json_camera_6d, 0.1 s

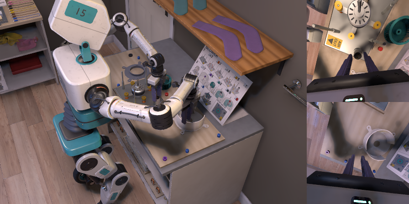R 169 91 1640, -1 72 69, 72 -48 50, 25. L 20 -32 1845, 0 72 69, 51 -60 62, 45. Base. Camera 2142, 0 -72 -69
{"right": {"position": [0.169, 0.091, 1.640], "rotation": [-0.693, -0.501, 0.519, 0.721, -0.475, 0.504], "gripper": 0.025}, "left": {"position": [0.020, -0.032, 1.845], "rotation": [-0.861, -0.352, 0.366, 0.508, -0.597, 0.621], "gripper": 0.045}, "base": [0.000, 0.000, 0.000]}

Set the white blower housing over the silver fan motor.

{"right": {"position": [0.167, 0.078, 1.642], "rotation": [-0.699, -0.497, 0.515, 0.715, -0.480, 0.508], "gripper": 0.025}, "left": {"position": [0.019, -0.068, 1.816], "rotation": [-0.861, -0.354, 0.366, 0.509, -0.596, 0.621], "gripper": 0.045}, "base": [0.000, 0.000, 0.000]}
